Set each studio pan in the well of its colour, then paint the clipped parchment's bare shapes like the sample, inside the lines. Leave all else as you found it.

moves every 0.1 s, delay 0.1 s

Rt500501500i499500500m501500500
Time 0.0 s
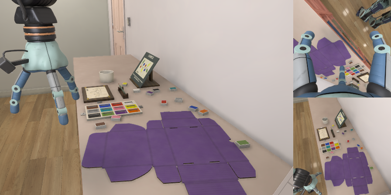C521 R443555373499600500440500580142t500418647i571541647m429541647e372446392

R501501504t500512500i490494500m510494500
R501503510
R502506521500498500500t500511499i491495499m509495499
R504509533500497500500t500507499i491495499m509495499
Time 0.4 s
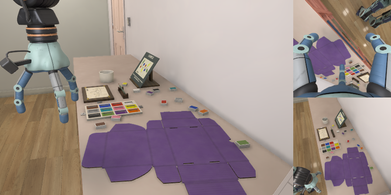C521 R443557378499600500439500579123t500430647i561535647m440535647e373446393

R505512543500496500500t500506500i490495500m510495500
R506514548500495500500t500505500i490494500m510494500
R506514550501495500500t500506500i489494500m511494500
R506514551501495500500t500507500i490494500m510494500
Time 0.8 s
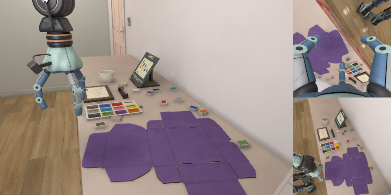C521 R446562398499600499434500575101t500438647i549528647m451528647e376448399

R507514550501495499500t500508500i490494500m510494500
R507516550501495499500t500508500i490494500m510494500
R506518549501495500500t500509500i490494500m510494500
R506519548501495500500t500509500i490494500m510494500
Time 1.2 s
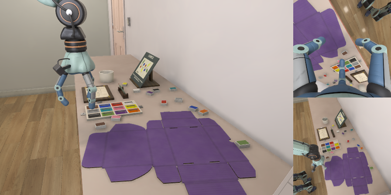C521 R448569420500600499428500570076t500448646i537522647m463522647e382452406

R506523548501495500500t500510500i490494500m510494500
R505526546501495500500t500512500i496497500m504497500
R505531541500495500500t500512500i496497500m504497500
R505535534500495499500t500512500i497498500m503498500
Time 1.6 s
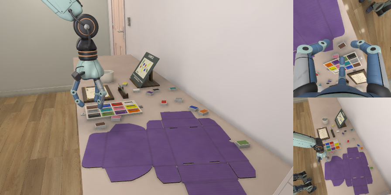C521 R451581439499600499423500564055t500461647i529517647m471517647e391460416

R503536525501496499500t500503499i493496498m507496498
R502533515501497500500t500512496i481489493m519489493
R501524507t500504499i495497498m505497498
R500515502t500512497i490494496m510494496
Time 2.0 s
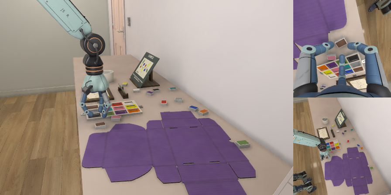C521 R452594447499600499420500560027t500473644i516509643m484509643e398469422

R500509500t500497503i510506504m490506504
Rt500496502
R500501500
hold
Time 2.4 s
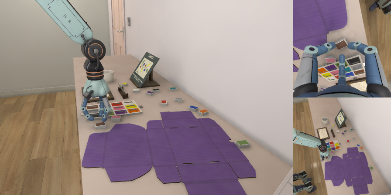C521 R452597447499600500420500561042t500470646i525514646m475514646e399470422

hold
hold
R500506500500499500500
R500511500
R499514500
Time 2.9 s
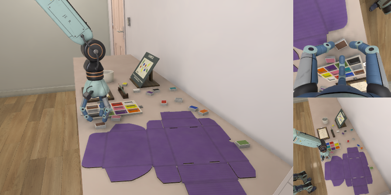C521 R452599447500600500420500560044t500470646i526515647m474515647e400471423

R499514500
R500512500
R500508500
hold
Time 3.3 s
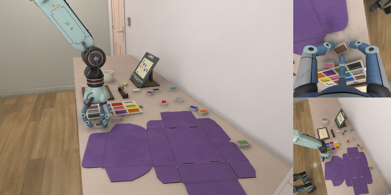C521 R451604447499600500420500560044t500470646i526515647m474515647e402474424

hold
hold
Rt500510500i495498500m505498500
hold
Rt500505500i495497500m505497500
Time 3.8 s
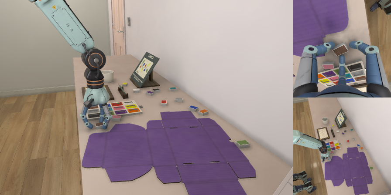C521 R451604447499600500420500560038t500474647i524514647m476514647e402474424

Rt500503500i496497500m505497500
Rt500501500i499499500m501499500
Rt500505499i495497498m505497498
Rt500506498i495497497m506496497
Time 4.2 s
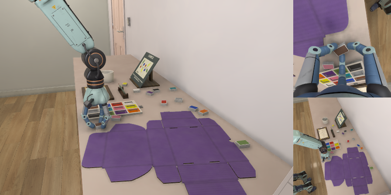C521 R451604447500600500420500560030t500478647i520511647m479512647e402474424

Rt500506498i494497498m507496497
R500497500i496498499m505496498
R500491501t500504499i498499500m504497499
R497484508i498499499m504496498
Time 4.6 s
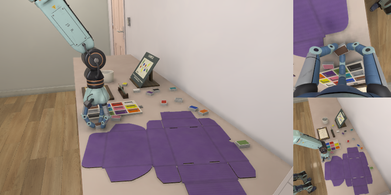C521 R451603447500600500420500560027t500480646i519511646m480512646e401473424

R492478519500501500500i497498499
R487480531500502500500
R483485543500503500500
R482493548500504500500
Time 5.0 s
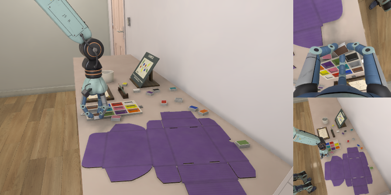C521 R447595457500600500421500561028t500479647i519511646m480512646e395469428

R481497550500504500500
R480501549501503500500
R481503547501503500500
R483505543
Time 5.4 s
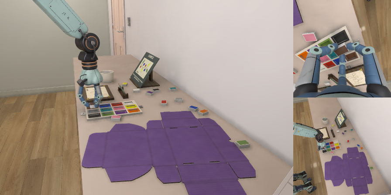C521 R439594478500600500424501566028t500479647i519511646m480512646e391472438

R486509535500502501500
R491511523
R497510510501501500500
R499507503
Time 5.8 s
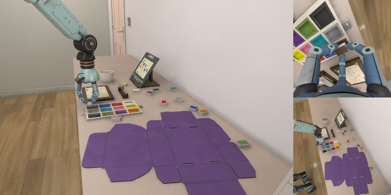C521 R434598492500600499426500568028t500479647i519511646m480512646e390477444

R500504500
hold
hold
R500500500
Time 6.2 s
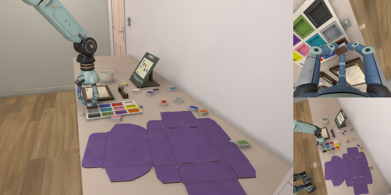C521 R434600492500600500427500568028t500479647i519511646m480512646e391478444

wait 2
R501503499
R501506497500501500500
R501506498
R500504500
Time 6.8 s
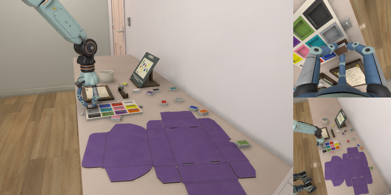C521 R434602491500600500427500568028t500479647i519511646m480512646e391479445

R500504500t500505498i497499499m503496499
R500503500
R500502500
hold
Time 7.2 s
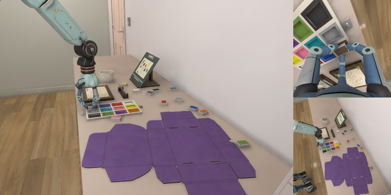C521 R434603491500600500427500568028t500480647i518512646m479512647e392480445

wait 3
Rt500502499i499499499m502498499
Rt500501500i499500500m501500500
Rt500498500i502501500m498501500
Rt500496500i504502500m496502500
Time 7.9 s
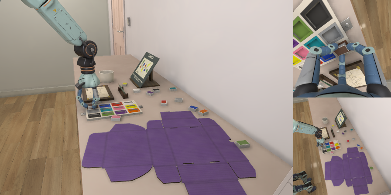C521 R434603491500600500427500568029t500479647i519512646m479512647e392480445

Rt500496500i504502500m496502500
Rt500497500
Rt500497500
hold
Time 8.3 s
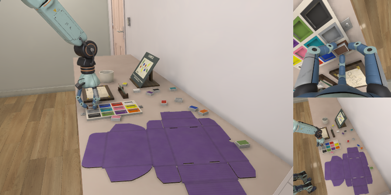C521 R434603491500600500427500568038t500474647i522514646m475514647e392480445

hold
hold
R500495500t500496500i503501500m497502500
R500488500
R500480500i503501500m499501500
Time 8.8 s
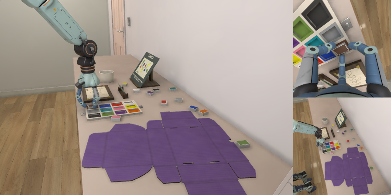C521 R434600491500600500427500568043t500470647i524515646m473516647e391478444

R500476500
R500480500
R500488500i501500500
R500494500
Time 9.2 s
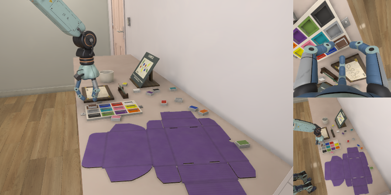C521 R434592491500600500427500568045t500469647i526515646m474516647e389474442

R500498500
hold
hold
B503500497
B514501486
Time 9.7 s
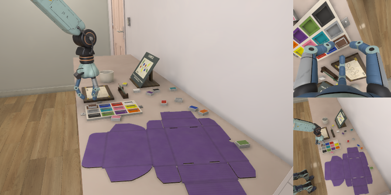C521 R434592491500600500427500569045t500469647i526515646m474516647e389474442

B528502472
B541503459
B552503449
B558503443
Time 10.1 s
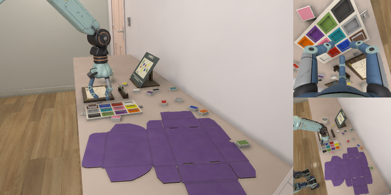C521 R458592490500600500436500576045t500469647i526515646m474516647e407473446

B560503441
B558503443
B551502449
B541502459
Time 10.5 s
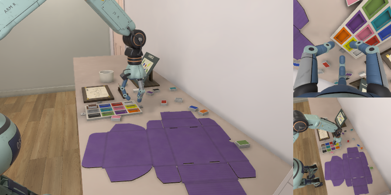C521 R493592485500600500449500586045t500469647i526515646m474516647e435474450

B528502471
B513501486
hold
hold
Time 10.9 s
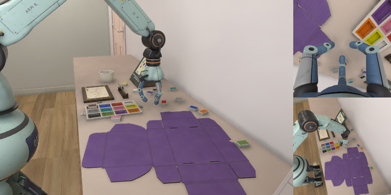C521 R503592481500600500454500589045t500469647i526515646m474516647e444474450

hold
hold
hold
hold
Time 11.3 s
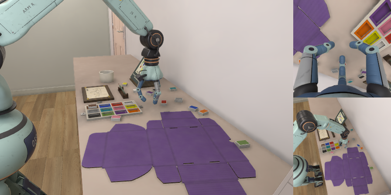C521 R503592481500600500454500589045t500469647i526515646m474516647e443474450

hold
R505500500
R513500501499499499500
R524501503497496497500
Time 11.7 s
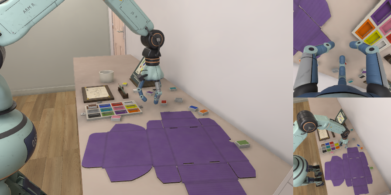C521 R505592481500600499454501589045t500469647i526515646m474516647e444475450

R534502504494493494500
R541502505492491492500
R546502505490489491500
R548502505490489491500
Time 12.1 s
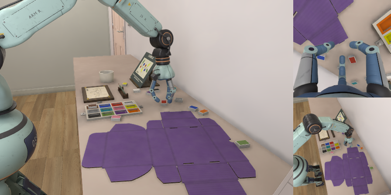C521 R522593483511599489443515581045t500469647i526515646m474516647e450485454

R547502505490489492500
R545503505489490492500
R543504505489490492500
R538505504492492494500
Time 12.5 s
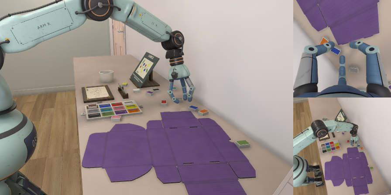C521 R543594484524594477434533567045t500469647i526515646m474516647e456504460

R529505503495495496500
R518505501
R508505501
R503504500500500499500
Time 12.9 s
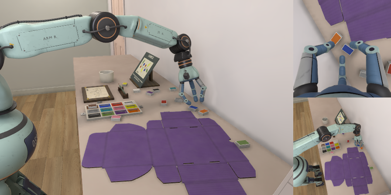C521 R551596485528592474432538563045t500469647i526515646m474516647e459517461

hold
R501501500
hold
hold
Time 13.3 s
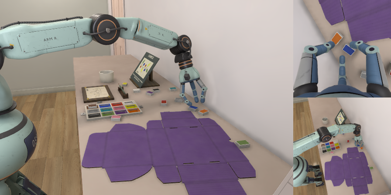C521 R552596485529592474433539563045t500469647i526515646m474516647e459518461

hold
R499505503500499500500
R499510506
R500514506500499500500
R500514504
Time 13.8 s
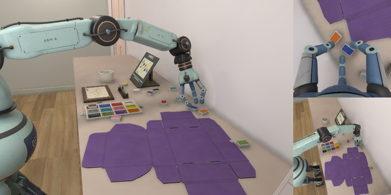C521 R551599487529592474432539562045t500469647i526515646m474516647e459522462

R500512501
R500507500
hold
R500501500
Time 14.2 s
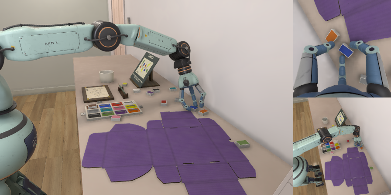C521 R551603487529592474432539562045t500469647i526515646m474516647e460524462

hold
hold
Rt500506500i491495501m505497500
hold
Rt500506500i495498500m505497500
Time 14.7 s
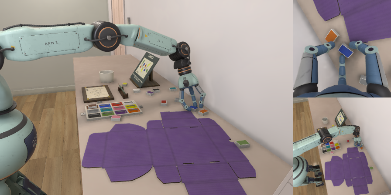C521 R551603487529592474432539562036t500473647i521512647m477514647e460524462

Rt500506499i497498499m505497499
Rt500503499i495497498
Rt500504498i492495497m506496497
Ri492496497m506496497
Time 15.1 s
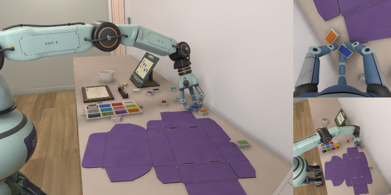C521 R551603487529592474432539562027t500479646i518509646m479511647e460524462

Rt500503499i492497497m507497497
hold
hold
hold
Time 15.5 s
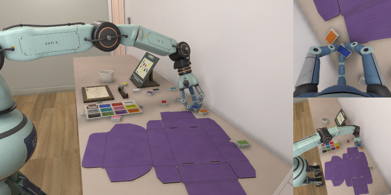C521 R551603487529592474432539562024t500482645i517507646m479510646e460524462

hold
R500498500
R500493500
R495488500501503500500
R488484500503507500500
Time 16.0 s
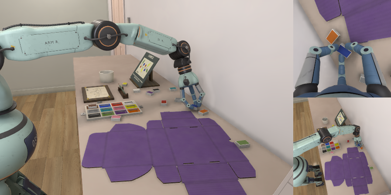C521 R551601487529592474433539563024t500482645i517507646m479510646e459521462

R481483501504512501500
R475487501505516502500
R472491501505517502500
R471493501505517502500
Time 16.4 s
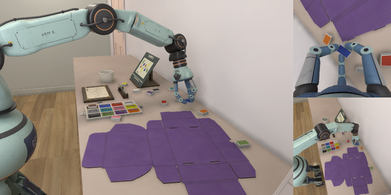C521 R541595488522594475448533579024t500482645i517507646m479510646e456506462

R470495501505518502500
R469496501505519502500
R469497501504519502500
R470498501504518502500
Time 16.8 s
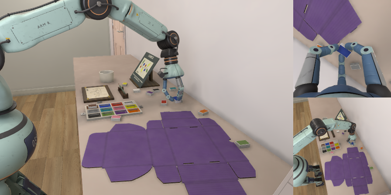C521 R527593488514596477471526592024t500482645i517507646m479510646e452495461

R470498502503518503500
R469498502503519503500
R469499502503519503500
R470500501502518503500
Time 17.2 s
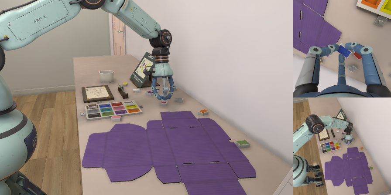C521 R513593489504598479497521598024t500482645i517507646m479510646e448487460

R470500502501518503500
R469500502501519503500
R469500503501519503500
R470500503501518503500
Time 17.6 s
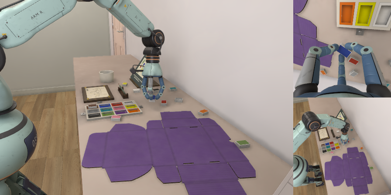C521 R500593490495598481524520595024t500482645i517507646m479510646e444482460

R470500502500518503500
R470500502499518503500
R470500503499519503500
R470500503499519503500
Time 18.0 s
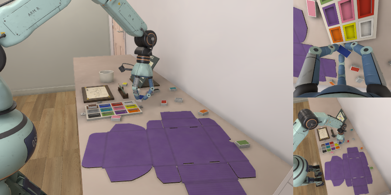C521 R486593491487598483549522585024t500482645i517507646m479510646e440477460

R470500503499518504500
R470500503498518504500
R471500503497518503500
R470501503497518504500
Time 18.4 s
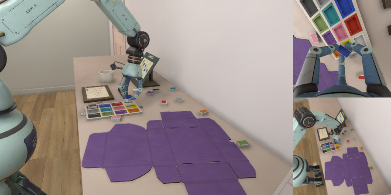C521 R473593492478596485569526568024t500482645i517507646m479510646e437474460

R470501503497518504500
R470502503497518504500
R471502504496518504500
R471503504496518504500
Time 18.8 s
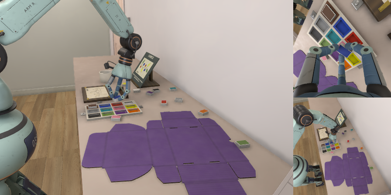C521 R459593494469594487583534545024t500482645i517507646m479510646e434472461

R472504503496516503500
R474506502497512503500
R479508502498507502500
R489509501499503501500
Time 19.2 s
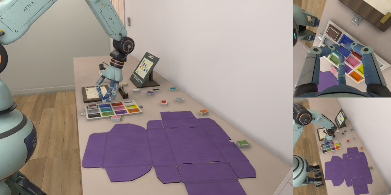C521 R448596495464592488588538528024t500482645i517507646m479510646e433471462

R496507501
R499504500
hold
hold
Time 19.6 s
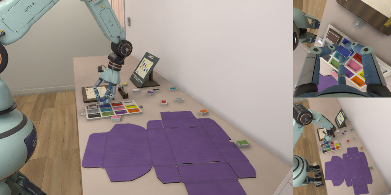C521 R447598495463592489588539527024t500482645i517507646m479510646e433472463

hold
hold
R501505504498502499500
R501510506497503498500
R501509505498502499500
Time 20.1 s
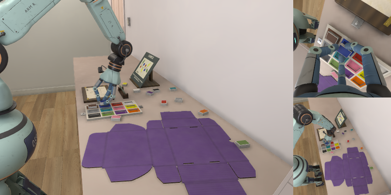C521 R447600496464592487589538524024t500482645i517507646m479510646e433474465

hold
R500501500
R500501500
R500501500
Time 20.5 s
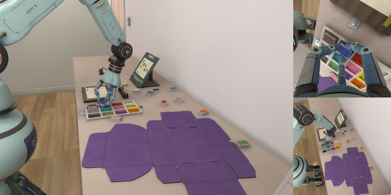C521 R447601497464592487589538523024t500482645i517507646m479510646e434474466

R500501500
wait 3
Rt500499500i494500498m506499498
Rt500496501i499502499m502501499
Rt500493501i504505500m499503500
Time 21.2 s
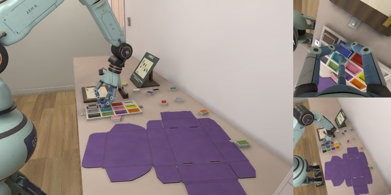C521 R447602497464592487589538523024t500481645i517507646m479510646e434475466

Rt500493502i506506501m497503501
Rt500495501i506506501m497503501
Ri504503501
Rm499501500
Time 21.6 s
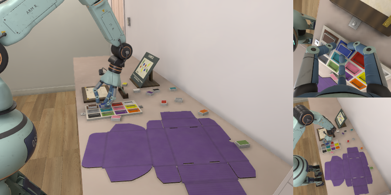C521 R447601497464592487589538523037t500473646i522512646m476513647e434475466

Ri502502500
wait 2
R500494500t500496500i505504501m497502500
R503488500i506504501
R515483501501499498500t500497500i503502500m498501500
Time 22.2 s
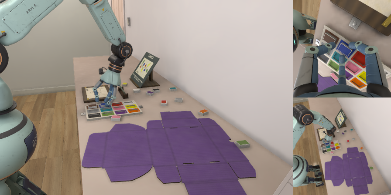C521 R448599497464592487589538523044t500470646i526516647m474515647e433473465

R529482503502498496500
R541486505503497494500i499499500
R547492506503497493500
R551496507504497492500
